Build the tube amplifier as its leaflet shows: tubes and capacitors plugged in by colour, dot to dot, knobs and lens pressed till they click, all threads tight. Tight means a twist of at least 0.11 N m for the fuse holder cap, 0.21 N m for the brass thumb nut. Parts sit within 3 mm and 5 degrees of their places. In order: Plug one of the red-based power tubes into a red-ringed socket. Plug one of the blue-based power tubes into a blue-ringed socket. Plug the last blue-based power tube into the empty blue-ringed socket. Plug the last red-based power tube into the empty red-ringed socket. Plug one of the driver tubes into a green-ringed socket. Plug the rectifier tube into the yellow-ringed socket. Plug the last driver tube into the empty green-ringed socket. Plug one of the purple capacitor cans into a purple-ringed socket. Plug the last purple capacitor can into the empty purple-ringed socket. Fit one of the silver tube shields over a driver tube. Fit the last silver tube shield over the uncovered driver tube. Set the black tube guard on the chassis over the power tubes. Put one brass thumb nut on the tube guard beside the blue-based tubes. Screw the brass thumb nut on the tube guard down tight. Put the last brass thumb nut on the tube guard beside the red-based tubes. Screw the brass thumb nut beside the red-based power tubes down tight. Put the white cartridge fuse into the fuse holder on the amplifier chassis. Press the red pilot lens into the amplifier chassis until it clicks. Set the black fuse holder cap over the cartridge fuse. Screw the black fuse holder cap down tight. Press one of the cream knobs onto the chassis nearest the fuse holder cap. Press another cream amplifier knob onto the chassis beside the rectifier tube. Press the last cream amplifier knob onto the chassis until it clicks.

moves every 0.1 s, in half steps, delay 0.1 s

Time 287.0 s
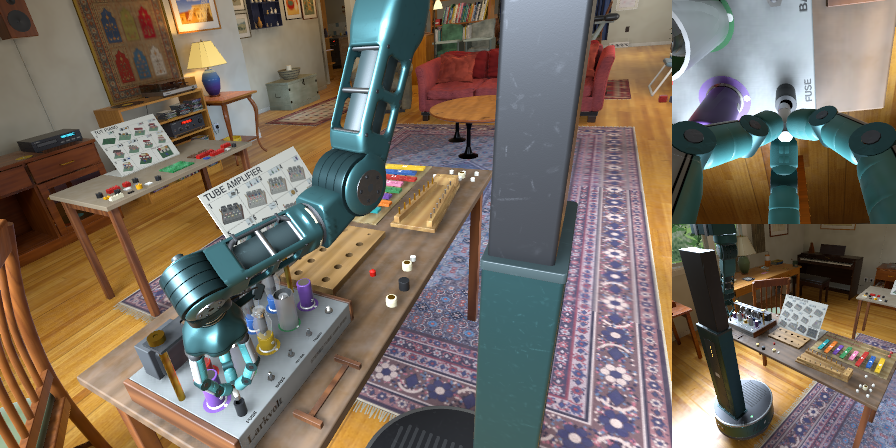C527 R442624364500600500539500408005t500490652i510506652m490506652e498556391

Ri488495494
Ri488495494
Ri488495494
Ri488495493
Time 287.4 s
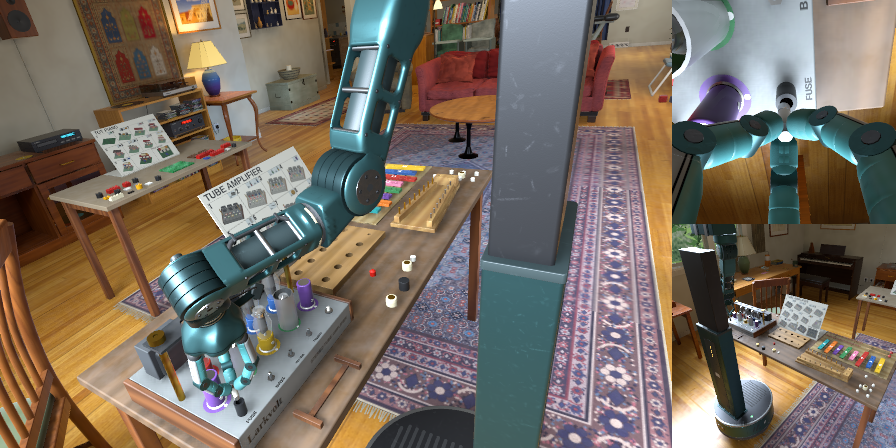C527 R442624364500600500539500408005t500490652i510506652m490506652e497556391

R500502500i488495493m511495494
R501504498i488495493
R501506498i488495494
R503510499i488495494
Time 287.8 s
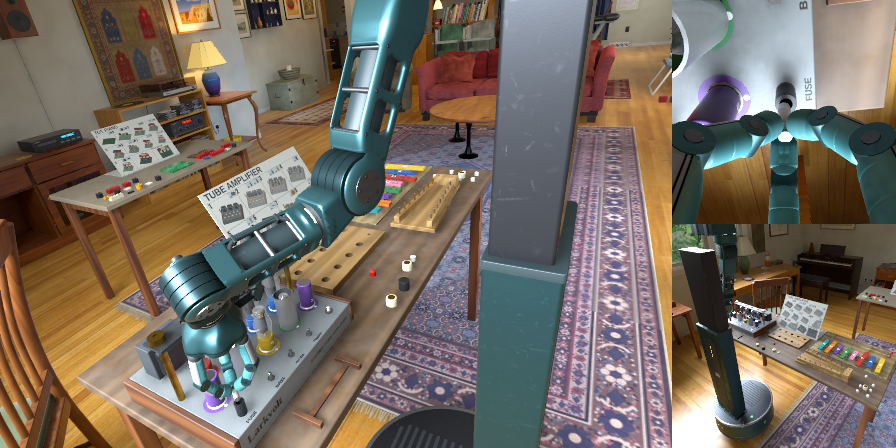C527 R442625364500600500539500408005t500490652i510506652m490506652e497556391

R502512501i488495494
R500512500i488495493
R500510500i488495493m511495494
R500512500i488495493m511495494
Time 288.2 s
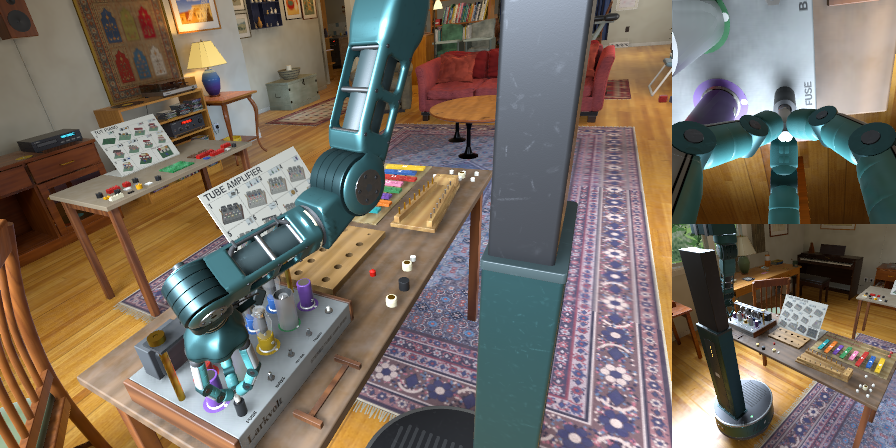C527 R442627364500600500539500408005t500490652i510506652m490506652e497555391

R500512500i488495494m511495494
R500510500i488495494m511495494
R500510500i488495494m511495494
R500512500i488495493m511495494
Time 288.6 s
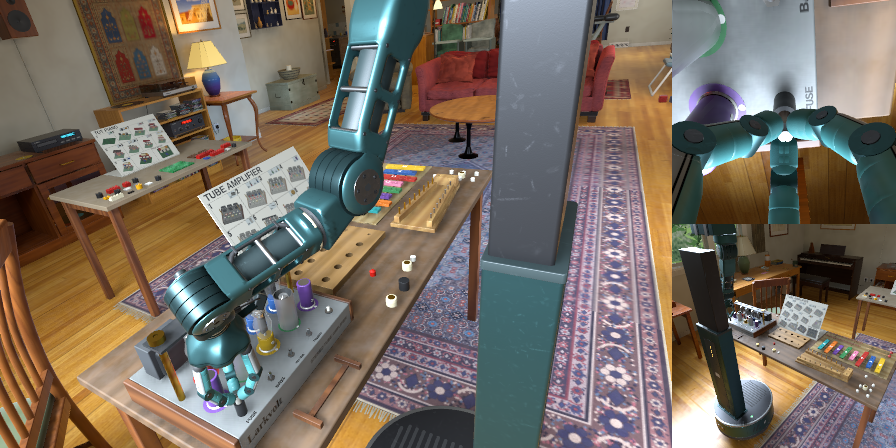C527 R442630364500600500539500408005t500490652i510506652m490506652e496555390

R500510500i488495493m511495494
R500508500i488495493m511495494
R500508500i488495494m511495494
Ri488495494m511495494
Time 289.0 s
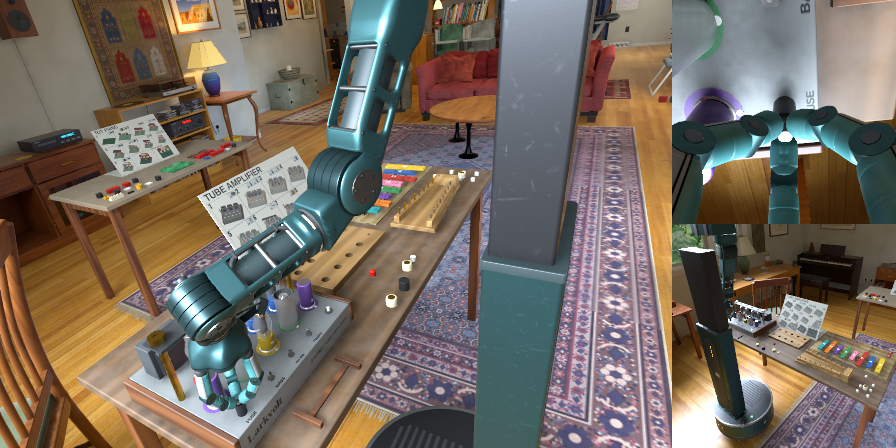C527 R442632364500600500539500408005t500490652i510506652m490506652e496555390

Ri488495494m511495494
Ri488495493m511495494
Ri488495493m511495494
R500498500t500503499i494498497m506497497
Rt500501500i500500501m501500500
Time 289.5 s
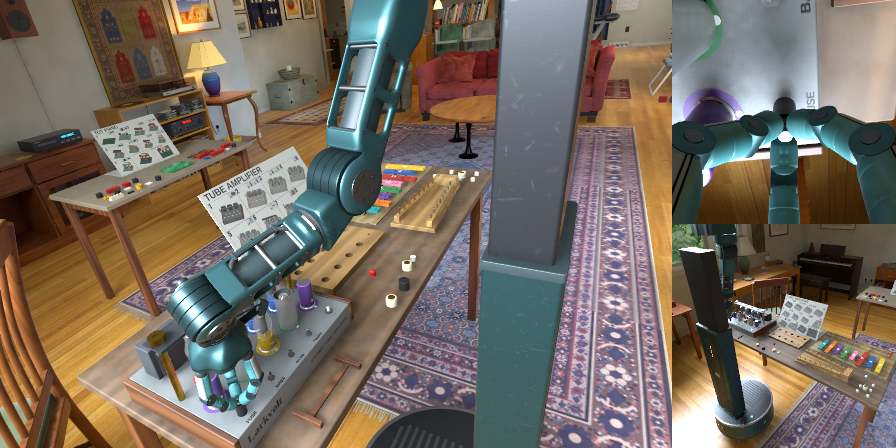C527 R442632364500600500539500408005t500490652i510506652m490506652e496555390

R500496500t500499500i501500500m499500500
Rt500498500i501501500m498501500
R500496500t500498499i501501499m498501499
R500496500t500497499i502501499m498501499
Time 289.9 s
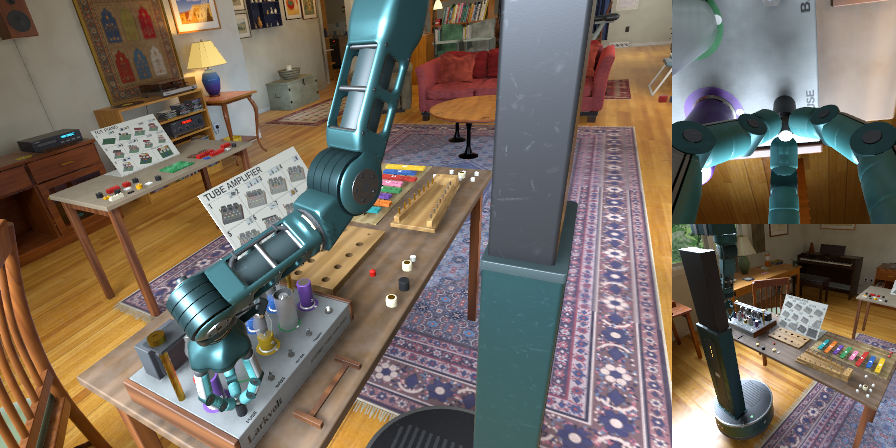C527 R442632364500600500539500408009t500488652i511507653m489507653e496555390

R502486501t500491500i507504500m493504500
R501470503t500488501i510506500m490506500
R499450509
R498430522500502500500
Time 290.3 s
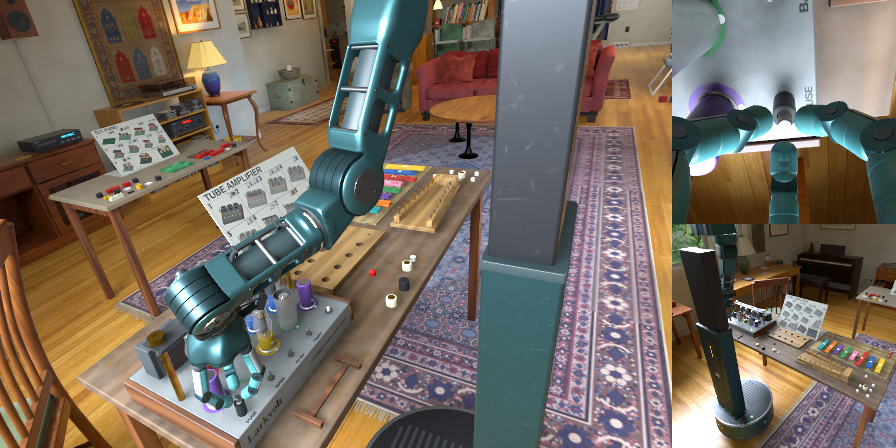C527 R442628364500600500539500408022t500480652i517510652m483510652e497555391

R497418545500504500500t500498500
R495418571
R497428594501504498500
R502440610501504498500
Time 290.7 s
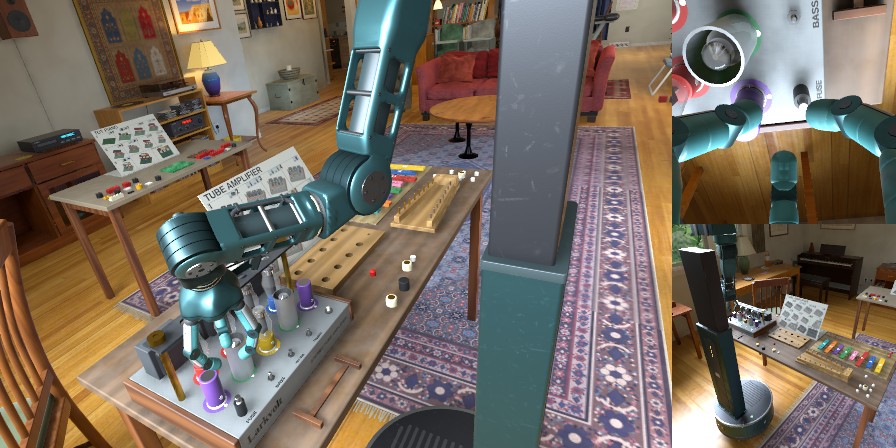C527 R441612373500600499537500407034t500475652i522513652m478513652e500558397

R507456616500504500500
R514468620502504501500
R520476622503506499500
R527480623503506499500
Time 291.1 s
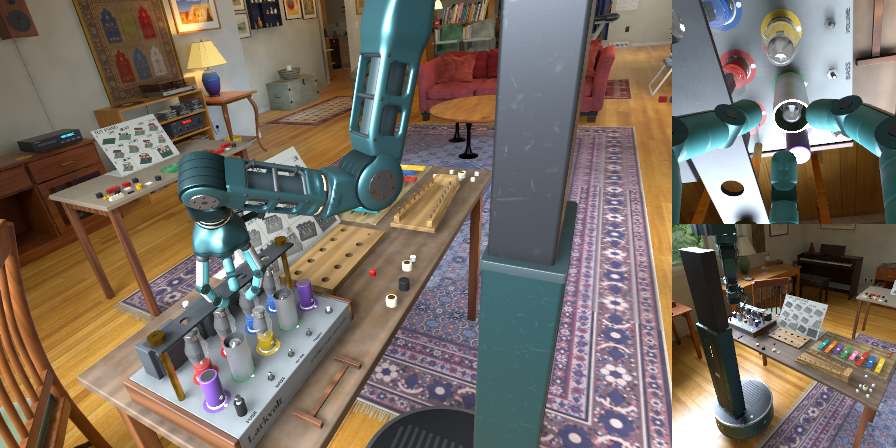C527 R443601397500600499534499406034t500475652i522513652m478513652e507562407

R535484621503506499500
R544486617503506499500
R552486612502506501500
R560486610502506501500
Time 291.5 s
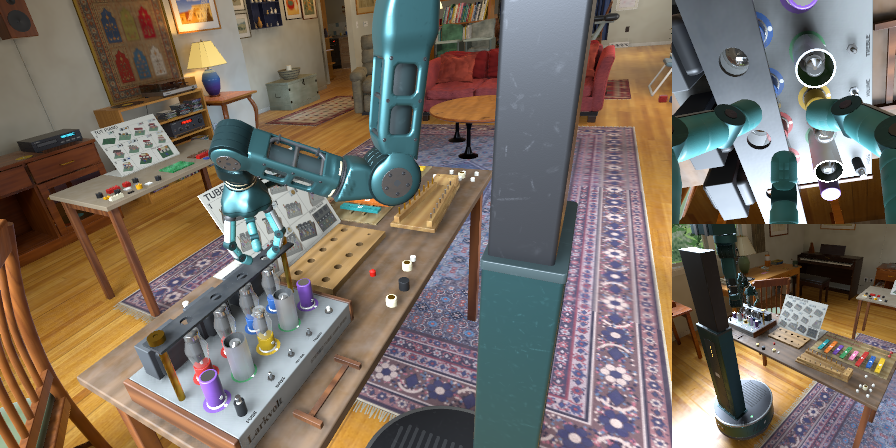C527 R450597423500600499530499405034t500475652i522513652m478513652e516564414

R567488606503506499500
R575488601503506499500
R582490593503506499500
R588496587503506499500
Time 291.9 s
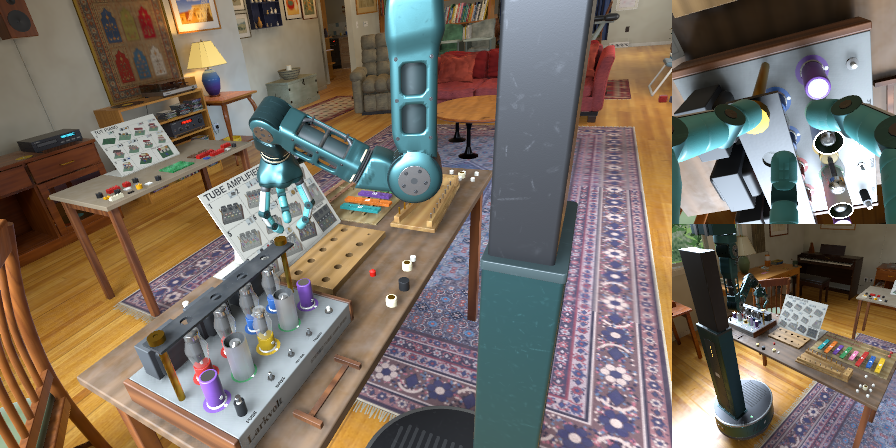C527 R464594446500600499526499403034t500475652i522513652m478513652e527564415

R592510583500506500500
R594528577500506500500
R591550566503506499500
R582572554503506499500
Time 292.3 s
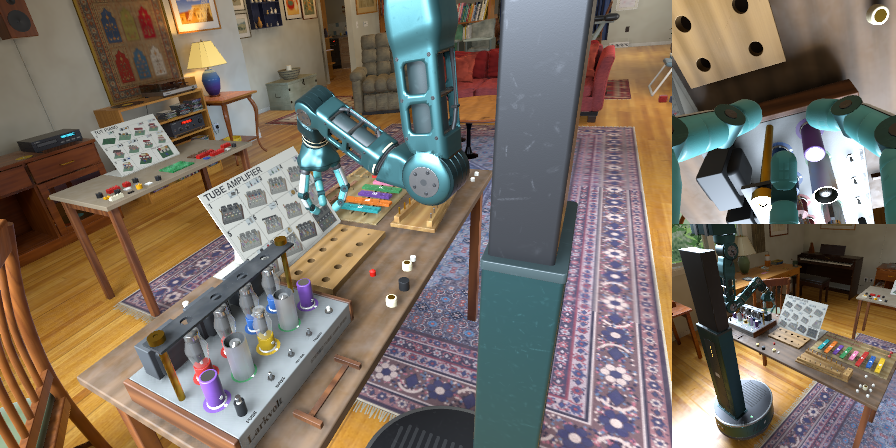C527 R484596464500600498522499402034t500475652i522513652m478513652e534563407

R570592542503506499500
R559606533
R546616525503504499500
R532622517503506499500
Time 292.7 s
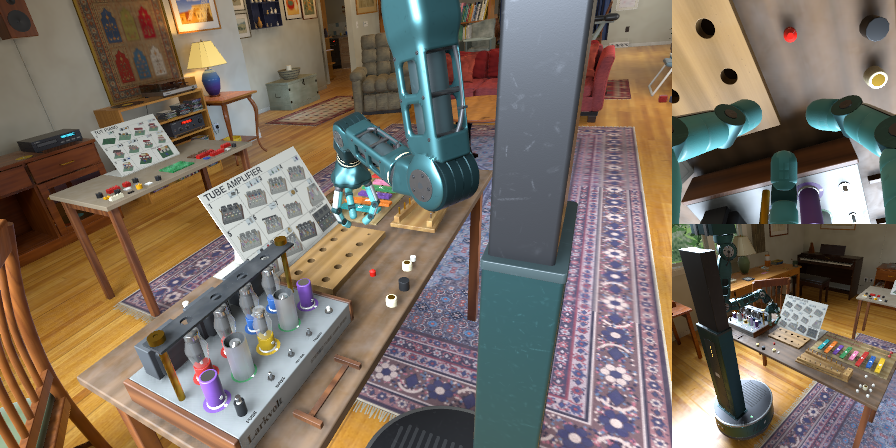C527 R499614474500600499518499402034t500475652i522513652m478513652e534562399

R522616511
R513606505502502501500
R506586501502502501500
R502562501
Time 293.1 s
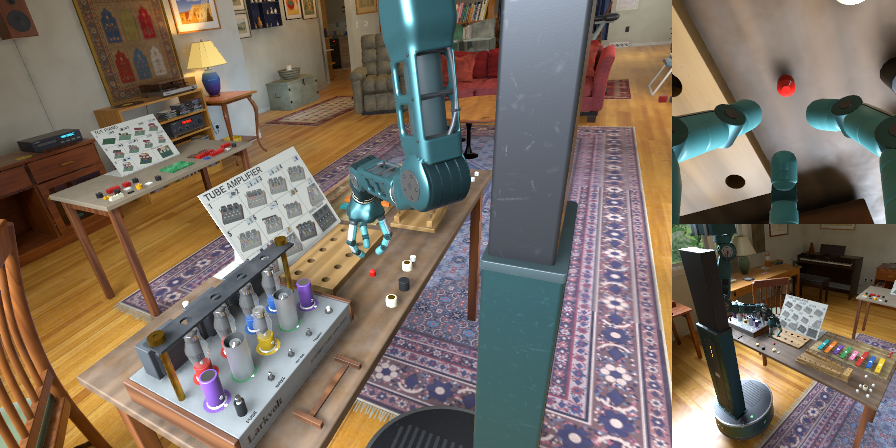C527 R504639476500600499515499401034t500475652i522513652m478513652e531562400

R500536500
R500514500
R501504498
hold
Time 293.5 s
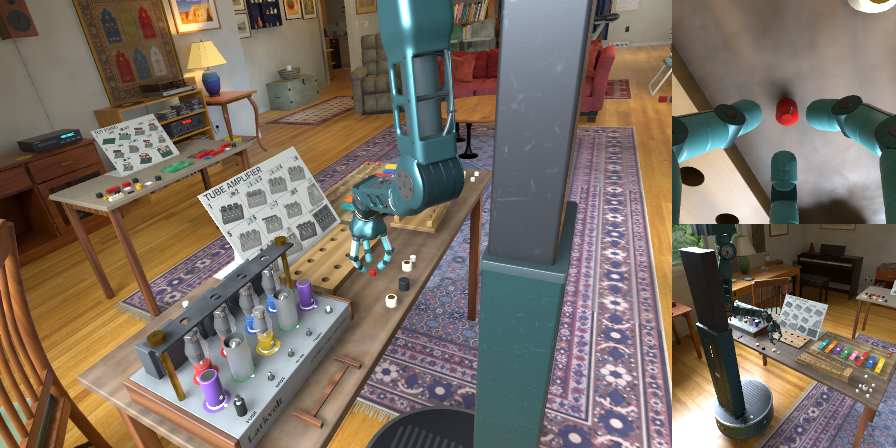C527 R505648477500600500515500401034t500475652i522513652m478513652e530563403

hold
R500510500t500505500i496498500m504498500
R502522501
R502524501i496497500
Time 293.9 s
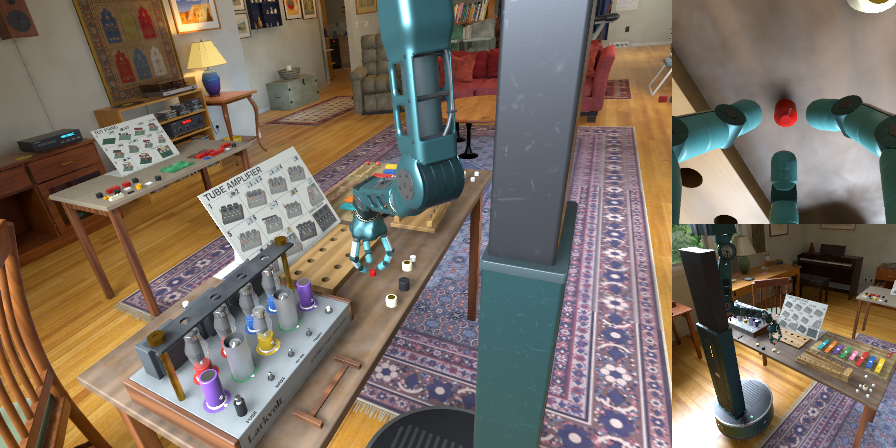C527 R505649476500600500515500401033t500476652i521512652m478513652e529563403

R500520500t500505500i496497500m504498500
R500512500i496497500m504498500
Rt500505500i496497500
R500502500t500505500i495497500m504498500
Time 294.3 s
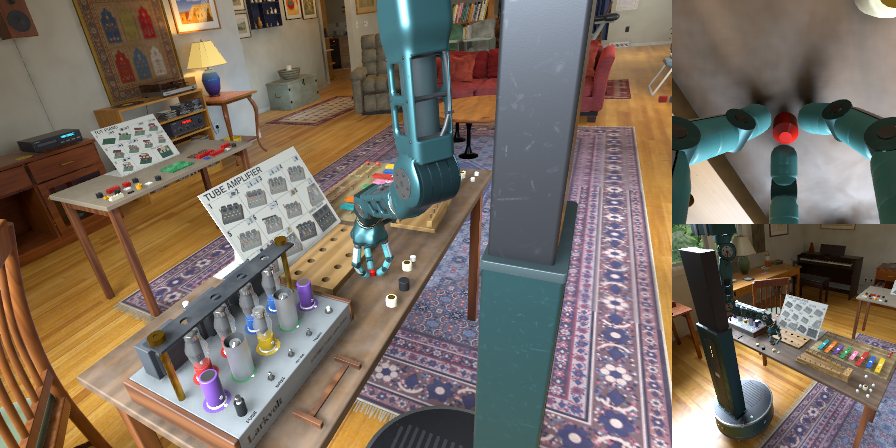C527 R505653476500600500515500401021t500482652i516509653m483510652e529563405

Rt500505500i495497500m504498500
Rt500505500i495497500m504498500
Rt500504498i494496497m505497498
Rt500512493i483490489m516491490
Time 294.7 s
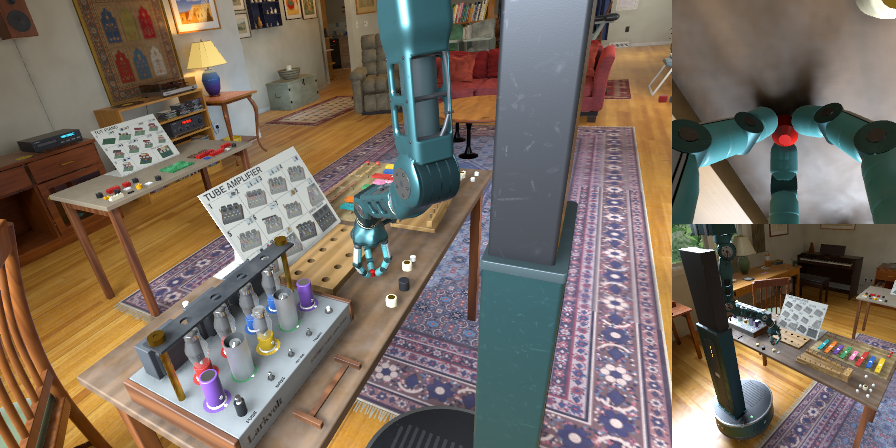C527 R505653477500600500515500401014t500486653i513507654m485508653e529563405

R500498500t500520487i474485479m526485481
R500484500t500522486i472484478m528484479
R498464499
R496442500t500515492i480488486m522488486
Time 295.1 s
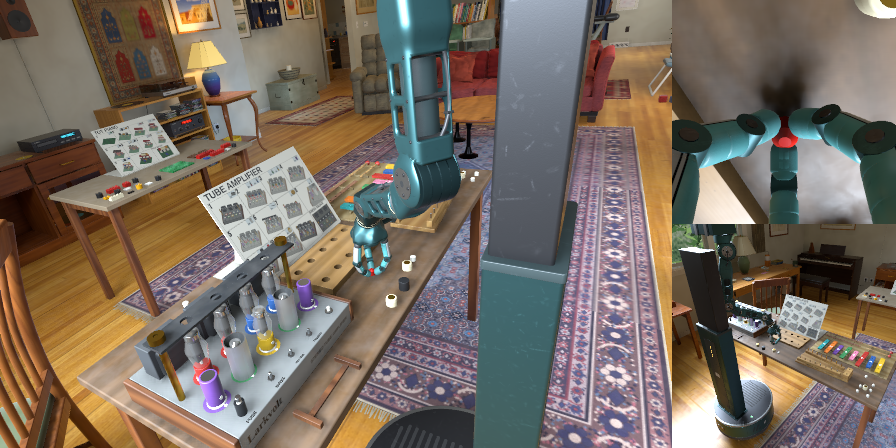C527 R505652476500600500515500401010t500488651i511506652m486508652e529563404

R494426499t500513493i481489488m520488487
R485408498t500514492i480489486m522488485
R473398498t500517490i477487483m524486483
R458396496t500519489i474486481m527485480
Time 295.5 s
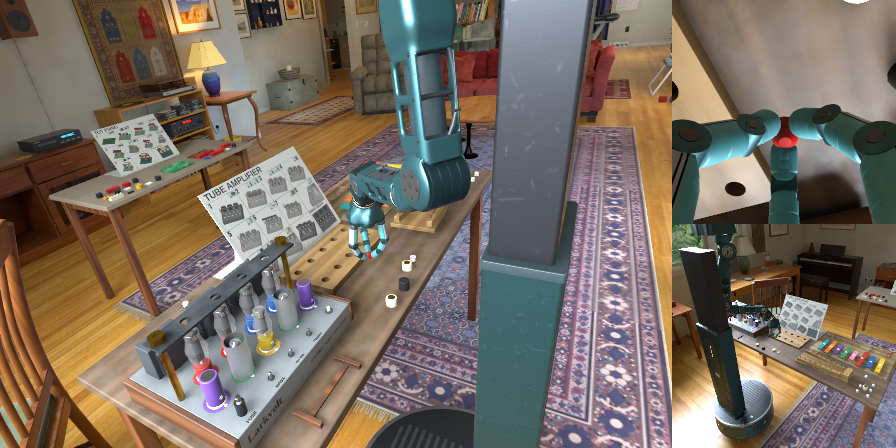C527 R503636476500600501515501401011t500488651i511506652m486508652e531562400

R447400492498502499500t500520488i473485480m528484479
R434408486i473485480
R422418479i473485480
R413434467
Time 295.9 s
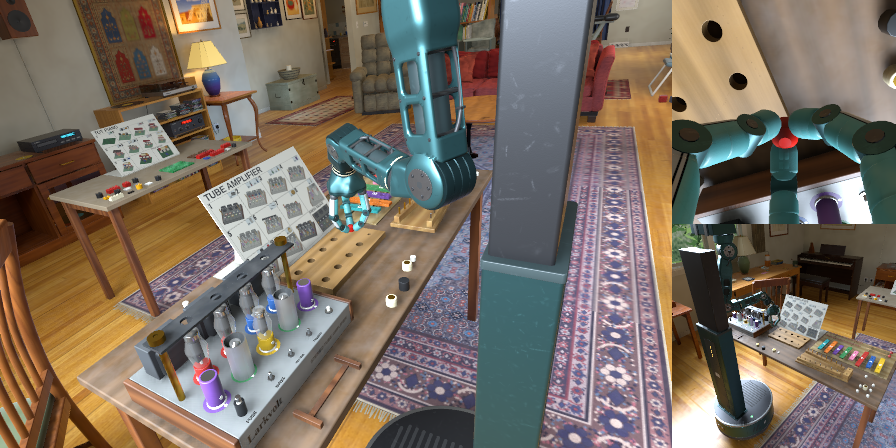C527 R492614474500600501514501401010t500488651i511506652m486508652e534563403

R409450453
R419470433
R434488412
R463506399
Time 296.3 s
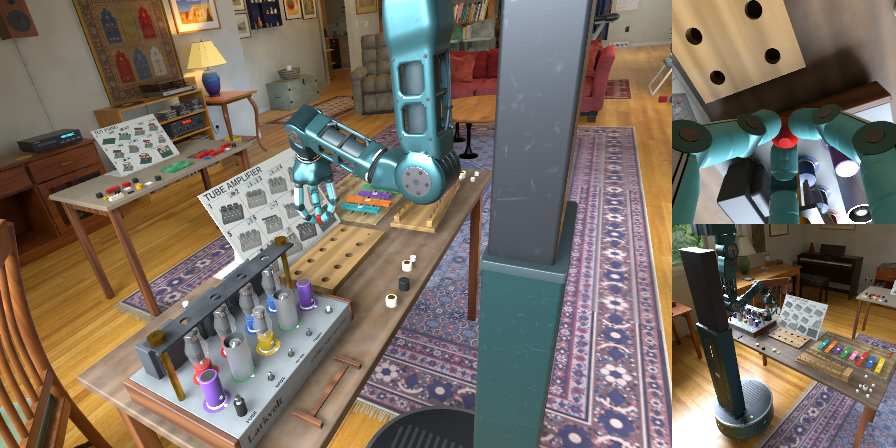C527 R474603464500600501514501401010t500488651i511506652m486508652e531564412

R488520391i473486480
R511538392i473486480
R524554400i473486480
R530572418i473486480
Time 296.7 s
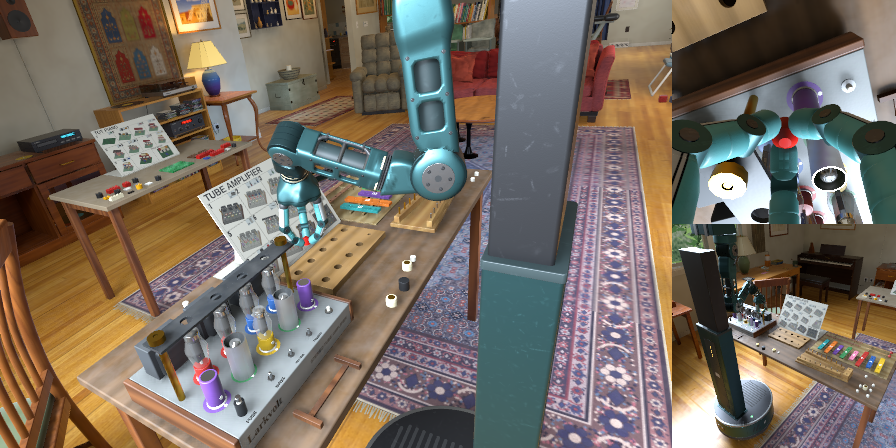C527 R471607441500600501514501401010t500488651i511506652m486508652e537563414

R528582433i473486480
R522584452i473486480
R515578472i473486480
R508562486i473486480
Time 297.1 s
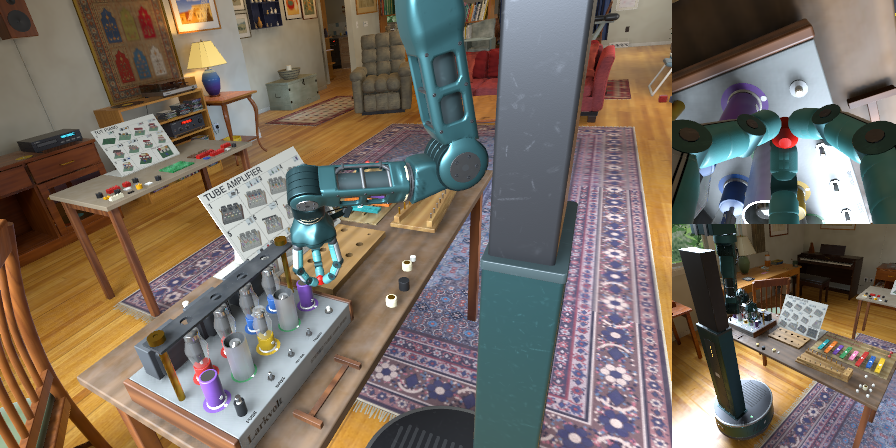C527 R476623426500600501514501401010t500488651i511506652m486508652e544562418

R503542495i473487480m528484478
R501522498i473487480
Rt500514492i479490486m522487485
Rt500512493i480491488m520488487
